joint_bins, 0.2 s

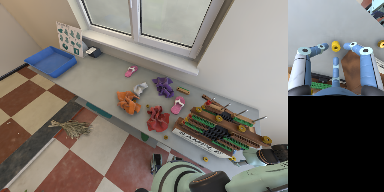R joints 64 40 123 21 20 -154, 134 -345 49, -4 8 -100, 35 94 6, 46, tips 0 -31 146, 27 16 146, -27 15 147. Torso joints 277. Base. Camera 42 220 774, 54 8 -84, 14 -99 0

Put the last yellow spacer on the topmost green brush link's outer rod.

127 135 127 135 122 122 79 128 129 128 126 127 128 130 127 128 128 128 128 128
